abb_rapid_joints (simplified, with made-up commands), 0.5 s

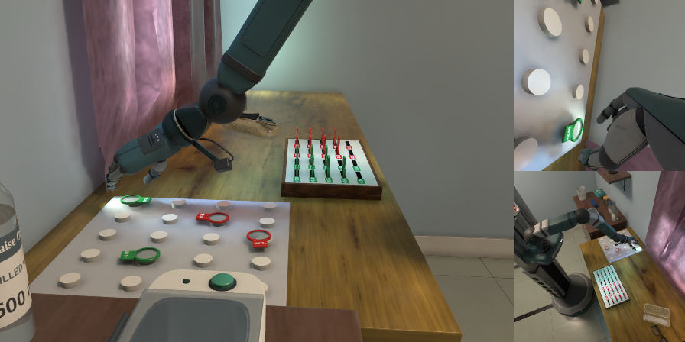R joints -26 75 72 -23 -58, 733 303 52, 65 -25 -71, 37 93 1, 31, tips 15 15 124, 15 79 125, 7 44 74. Torso joints 714. Base. Camera 85 833 354, 54 -77 -33, -82 -58 0
MoveAbsJ [-25.8,75.3,71.7,-22.6,-58.2], v10, fine, tool0;
g_MoveTo 31.4;
Set_thumb [15.4,14.8,124.1];
Set_index [15.1,78.5,125.0];
Set_middle [6.6,43.9,74.0];
Set_torso [713.8];
Set_base [0.0,0.0,0.0];

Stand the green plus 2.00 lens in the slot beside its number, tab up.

MoveAbsJ [-25.5,79.4,64.5,-14.1,-50.4], v80, fine, tool0;
Set_thumb [15.4,14.7,124.1];
Set_middle [6.6,44.0,74.0];
